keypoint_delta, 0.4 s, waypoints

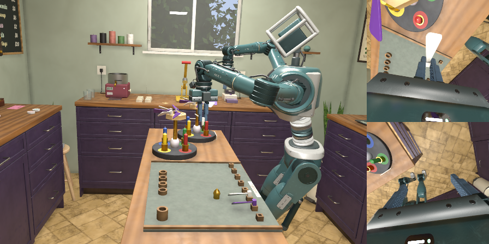R 269 228 1863, 0 100 0, 24 0 97, 110. L 93 291 1244, 3 100 -4, 96 -2 28, 12. Base. Camera 1368, 1 24 97, 100 -4 0

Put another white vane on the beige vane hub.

R500500500 L452457571485501489507501518 B500500500
